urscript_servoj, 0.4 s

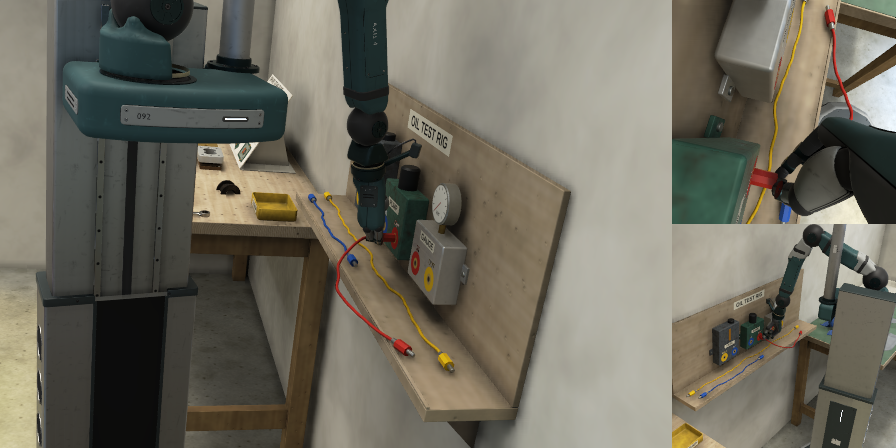R joints -98 57 110 1 140, -20 493 97, -47 55 -69, 58 -40 -71, 0, tips 11 45 122, 15 64 127, 7 44 68. Torso joints 938. Base. Camera 1174 -276 584, -83 46 -32, 44 89 13
servoj([-1.7094, 0.9915, 1.9240, 0.0255, 2.4366])
rq_move(255)
set_thumb([0.011, 0.045, 0.122])
set_index([0.015, 0.064, 0.127])
set_middle([0.007, 0.044, 0.068])
set_torso([0.938])
set_base([0.000, 0.000, 0.0000])

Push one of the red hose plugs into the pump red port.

servoj([-1.7012, 0.9939, 1.9743, -0.0466, 2.4145])
rq_move(239)
set_thumb([0.015, 0.031, 0.124])
set_index([0.015, 0.062, 0.125])
set_middle([0.007, 0.044, 0.074])
set_base([0.000, 0.000, -0.0003])
